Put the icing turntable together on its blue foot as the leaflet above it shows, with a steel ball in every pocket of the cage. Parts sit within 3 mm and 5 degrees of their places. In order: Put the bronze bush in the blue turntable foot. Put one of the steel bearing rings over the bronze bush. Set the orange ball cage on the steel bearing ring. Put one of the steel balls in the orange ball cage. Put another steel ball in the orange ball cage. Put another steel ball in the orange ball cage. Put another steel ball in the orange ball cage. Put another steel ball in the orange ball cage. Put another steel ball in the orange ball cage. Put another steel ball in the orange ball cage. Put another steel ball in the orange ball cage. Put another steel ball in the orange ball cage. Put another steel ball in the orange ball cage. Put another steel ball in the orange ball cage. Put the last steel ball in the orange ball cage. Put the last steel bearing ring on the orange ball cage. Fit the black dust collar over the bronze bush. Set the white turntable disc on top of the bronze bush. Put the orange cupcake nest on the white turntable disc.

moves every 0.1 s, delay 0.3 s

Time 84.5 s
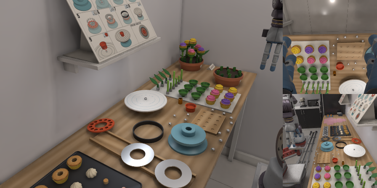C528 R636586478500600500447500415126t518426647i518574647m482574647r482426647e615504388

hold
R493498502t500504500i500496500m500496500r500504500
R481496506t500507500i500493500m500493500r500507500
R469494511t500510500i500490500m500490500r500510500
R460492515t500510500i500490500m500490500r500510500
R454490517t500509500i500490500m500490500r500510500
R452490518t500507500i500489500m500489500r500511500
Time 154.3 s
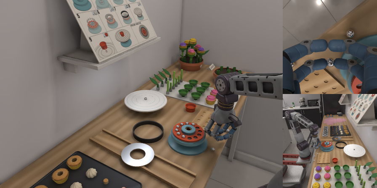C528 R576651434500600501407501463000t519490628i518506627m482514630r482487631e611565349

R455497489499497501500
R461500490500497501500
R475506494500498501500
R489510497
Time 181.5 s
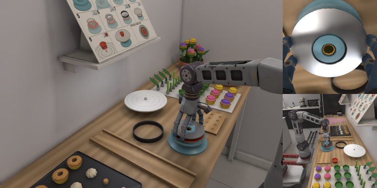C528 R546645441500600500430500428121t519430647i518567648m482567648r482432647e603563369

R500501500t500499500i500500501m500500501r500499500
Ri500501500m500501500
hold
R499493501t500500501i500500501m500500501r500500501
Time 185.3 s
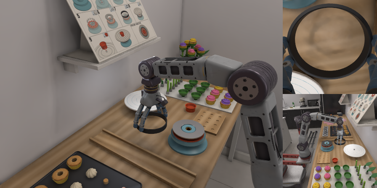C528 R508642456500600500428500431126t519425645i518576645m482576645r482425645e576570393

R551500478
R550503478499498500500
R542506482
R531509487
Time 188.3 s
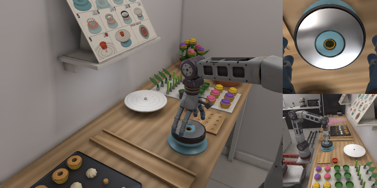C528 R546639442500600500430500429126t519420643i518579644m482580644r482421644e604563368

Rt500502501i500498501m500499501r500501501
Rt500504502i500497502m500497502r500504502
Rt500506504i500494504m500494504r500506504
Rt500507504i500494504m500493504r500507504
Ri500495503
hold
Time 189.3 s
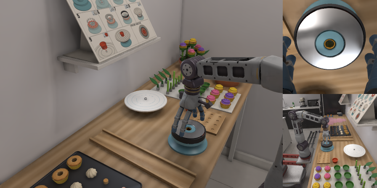C528 R546639442500600500430500429126t519426647i518575646m482574647r482426646e604563368

R483497530504500503500t500508500i500491500m500492500r500508500
R478500538505501504500t500510500i500490500m500490500r500510500
R475502543506501505500t500510500i500490500m500490500r500511500
R474502543506501506500t500508500i500489500m500489500r500511500
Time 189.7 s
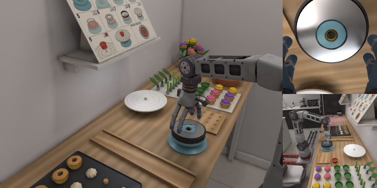C528 R543638447498600502430500429125t519430647i518570647m482570647r482430647e602563370

R474502543507501506500t500506500i500489500m500489500r500511500
R475502544507501506500t500505500i500489500m500489500r500511500
R475502544507501506500t500506500i500489500m500489500r500511500
R474502544507501506500t500506500i500489496m500489496r500511496
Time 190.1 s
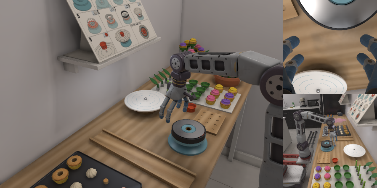C528 R531639465490599510429500430100t519442647i518557647m482557647r482443647e594565381

R474502543507501506500t500508500i500489492m500489492r500511492
R474502543506501506500t500508500i500489488m500489488r500511488
R475502544506501506500t500509496i500490487m500490487r500511487
R475503544507501506500t500509492i500490491m500490491r500510491
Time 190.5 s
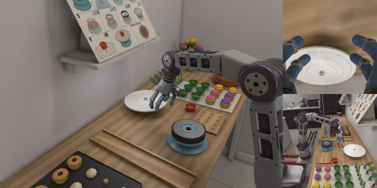C528 R519640484482597519428500431079t519449647i518543645m482543645r482457645e586568393

R475503543507501506500t500509489i500490495m500490495r500510495
R476503540507501505500t500509488i500490499m500490499r500510499
R480505533505501504500t500509491i500495500m500495500r500505500
R486505523504501503500t500509495i500495500m500495500r500505500
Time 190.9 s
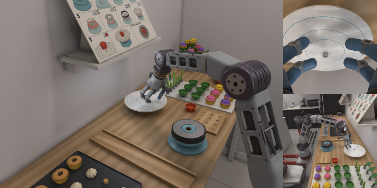C528 R507641502474593527427500431054t519461642i518530631m482530631r482470631e578574406

R493504512t500507498i500497500m500497500r500503500
R497500504501500501500t500506500i500497500
Rt500505500
Rt500503499i500499499m500499499r500501499
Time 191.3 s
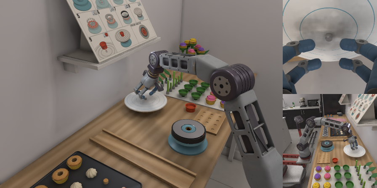C528 R499643515470589533426500433035t519472631i518522631m482522631r482478631e571580415

R501502500t500501500i500499500m500499500r500501500
R501506500
R500511500t500502499i500496499m500496499r500504499
R500513500t500502500i500501500m500499500r500499500
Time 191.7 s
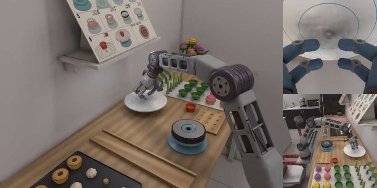C528 R499642515470589533426500432027t519478630i518520630m482520630r482480630e571580416

R500512501t500502500i500501500m500501500r500499500
R500507500
hold
hold
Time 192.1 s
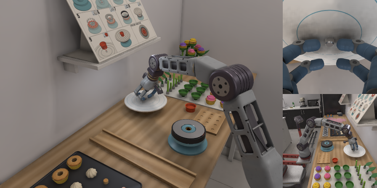C528 R499647515470589533426500432024t519479630i518519630m482518630r482481630e571581416

R500503500t500503501i500497501m500496500r500503500
R500504500t500504501i500496501m500495500r500505500
Rt500504501
Rt500503501i500496501m500495500r500505500
Rt500502501i500496501m500495500r500505500
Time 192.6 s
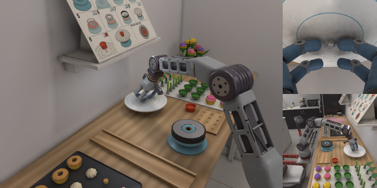C528 R499648515470589534426500432021t519481630i518518630m482519631r482481630e571581416

Rt500502501i500496501m500495500r500505500
Rt500503501i500498501m500495500r500505500
Rt500503501i500501501m500495500r500505500
Rt500503500m500495500r500505500
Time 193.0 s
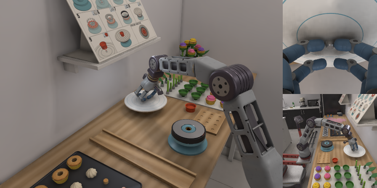C528 R499648515470589533426500432013t519485630i518514630m482513631r482487630e571581416

Rt500498500m500495500r500505500
Rt500502499i500494498m500495497r500505497
Rt500509495i500483491m500485489r500514489
Rt500516490i500475483m500477480r500523480
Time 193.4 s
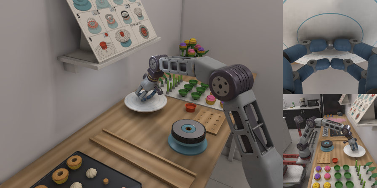C528 R499648515470589533426500432010t519488630i518514630m482507631r482493631e571581416

Rt500517488i500473481m500476479r500524479
Rt500518488i500472480m500476480r500524480
hold
R500502501r500524481
R500500501
R499498501
R499495500
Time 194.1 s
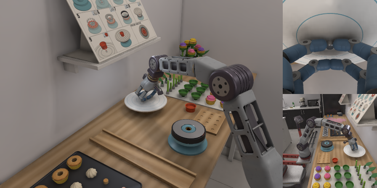C528 R499648515470589533427500432008t519489629i518513630m482505629r482495628e571581416

R500491500
R501486500t499519486i500472477
R501484499
R501481498
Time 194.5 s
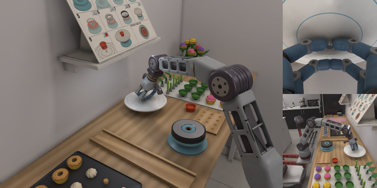C528 R499647515470589533426500432008t519489631i518512631m482505629r482495628e571581417

R502481496
R507485487
R513490477500499500500
R519491468
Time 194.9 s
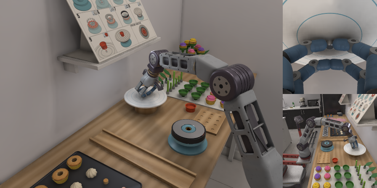C528 R499640515469589533426500432008t518489631i518512631m482505629r482495628e571580416

R522492463
R524491458
R526492455499499499500
R527491452499498499500
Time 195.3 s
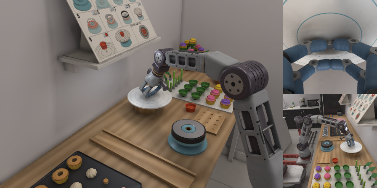C528 R506637505469589534427500432008t518489631i518512631m482505629r482495628e577575407

R528491452
R528491452500499500500
R527492453
R526492454499499500500
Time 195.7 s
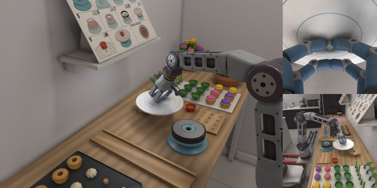C528 R518634486469589533428500431008t518489631i518512631m482505629r482495628e589567390

R526492457
R524493460499499499500
R521494464
R518496469499499499500
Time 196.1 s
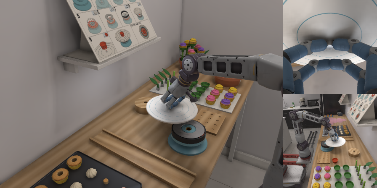C528 R530631466468589533429500430008t518489631i518512631m482505629r482495628e602563370

R516497473
R513499478
R510500482500499500500
R506502488
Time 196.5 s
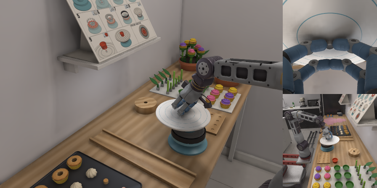C528 R539629452468589532430500429008t518489631i518512631m482505629r482495628e613565356

R504503493
R502503497
hold
hold
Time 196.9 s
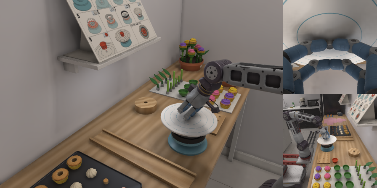C528 R543630445467589532430500428008t518489631i518512631m482505629r482495628e618566348

hold
R501499499
R502501498
R502502498
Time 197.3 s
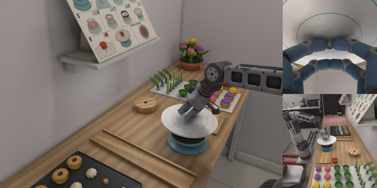C528 R543631444467589532430500428008t518489631i518512631m482505629r482495628e618566348

R501503498
R500504499
R500504500
R500504500
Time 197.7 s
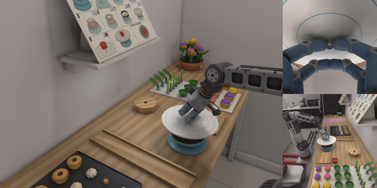C528 R544632444467589532430500428008t518489631i518512631m482505629r482495628e619567347

R501504500
R500505500
R500505500
R500504500
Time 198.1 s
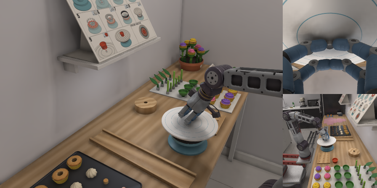C528 R544634444467589532430500428008t518489631i518512631m482505629r482495628e619567347

R500504501
R500504501
R500504500
hold
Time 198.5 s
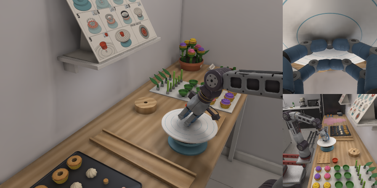C528 R544637444467589532430500428008t518489631i518512631m482505629r482495628e618566348

hold
R500499500t501517487i499474479m500477482r500522483
R500501500t500508494i499487492m500489493r500511493
Rt499500500i500499500m500499500r500501500
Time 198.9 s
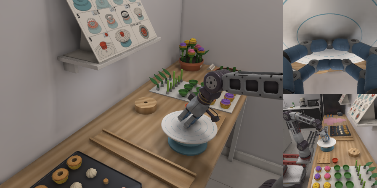C528 R543639444468589532430500428008t518489631i518512631m482505629r482495628e618566348

R501500500t499499501i500501500m500501500r500499500
R501491502t500499500
R502483508499500499500t500499500i500502500m500500499r500500499
R507485524496501497500t500497500i500502500m500501500r500499500
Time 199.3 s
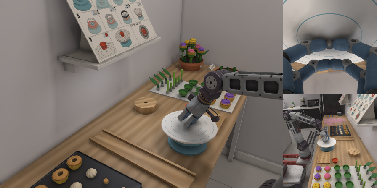C528 R543639444468589532430500428008t518488631i518512631m482506630r482494629e618566348

R512492540494501494500t500495500i500505500m500507501r500493501
R515499548493501493500t500493499i500508499m500511501r500489501
R516503549493501493500t500491500i500510499m500514501r500486501
R516507549493501493500t500490500i500511499m500514500r500486500
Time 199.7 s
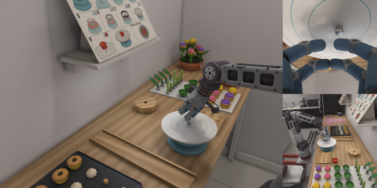C528 R545633451471591529430500429013t518486631i518514632m482508629r482493629e615565351

R515508549493501493500t500490500i500511500m500513500r500487500
R515508549493502494500t500489502i500512504m500513502r500487502
R515509549494502494500t500489507i500512509m500512507r500488507
R515512548494501493500t500494505i500508507r500491507
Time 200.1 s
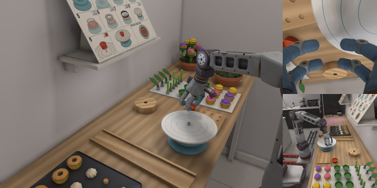C528 R551634470480596520429500429031t518477631i518523631m482521631r482480630e602563371

R514515547493501493500i500503503
R513522543493501493500m500502501
R511529536494501494500i500499499
R507530523496501495500
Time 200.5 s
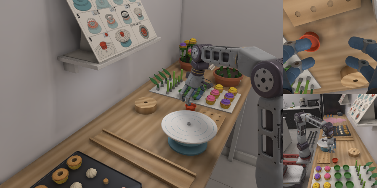C528 R558640493491599509428500431058t518464637i518538638m482536637r482464637e594567395

R504526511497501497500t500499501
R501515504
hold
hold
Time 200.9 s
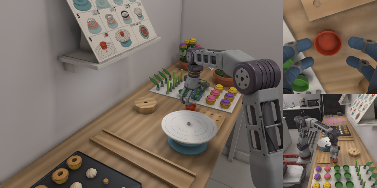C528 R562651506499600501427500432057t518464636i518537637m482537637r482463637e589575415

hold
hold
R500508500
R500516500
R500518500
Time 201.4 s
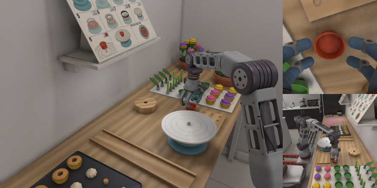C528 R562654506500600500426500432058t518464637i518537637m482537637r482463637e589576417

R501516499
R500510500
hold
hold
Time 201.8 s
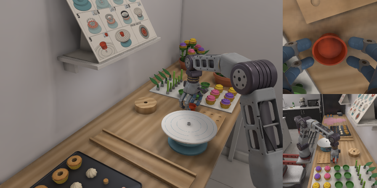C528 R562659506500600500426500432058t518464637i518537637m482537637r482463637e589577418

hold
R500500500t500503495i500497495m500496495r500503495
R500501500t500507493i500493493m500493493r500507493
Rt500510494i500490494m500490494r500510494
Rt500506499i500499500m500499500r500500501
Rt500499502i500497498m500497498r500503498
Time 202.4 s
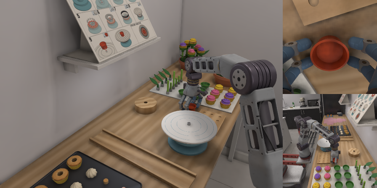C528 R562661506500600500426500432056t518464637i518536636m482536636r482464637e588577418

Rt500499500i500496497m500496497r500503497
Rm500495497r500505496
Rt500502497i500496499m500496499r500504498
R500499500t500505498i500494500m500494500r500507499
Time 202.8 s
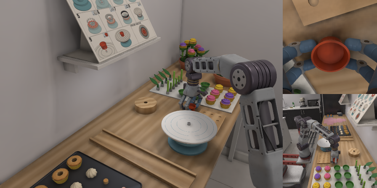C528 R562662506500600500426500432043t518472632i518530632m482530632r482470633e588577418

R500495500
R500484499i500494499m500494499
R499473495t500502499i500495498m500495498r500505499
R496464486500499500500t500501499i500496498m500496498r500504499
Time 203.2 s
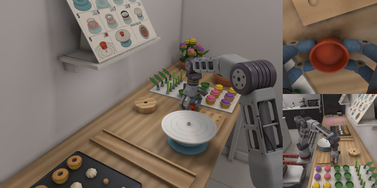C528 R562662506500600500426500432039t518472630i518527630m482526629r482472629e588577418

R493461476i500496499m500496499
R490466465
R488474457499499499500
R487481453499498500500
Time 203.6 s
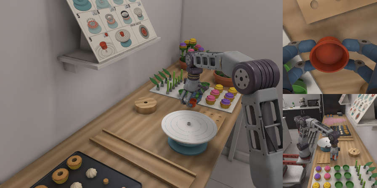C528 R561651504500600500427500432038t518472631i518526630m482526630r482473630e589575414

R486486451r500505499
R485489450500499500500t500502500i500495499m500495498r500506499
R485491449t500503499i500495498r500506498
R486491449499499500500
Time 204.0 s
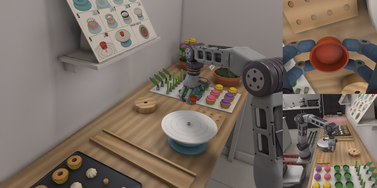C528 R557639486500600500428500431039t518472630i518526630m482526630r482473630e592568398

R486491450499499500500m500494498
R486493451499499500500t500503500
R487495453499499500500
R489501463499499500500
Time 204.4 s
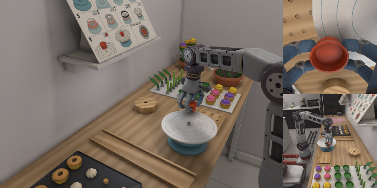C528 R552635464500600501429501430038t518472631i518526630m482526630r482473630e597564381

R493505475
R496505487t500502499i500496499m500496498
Rt500501499r500505499
hold
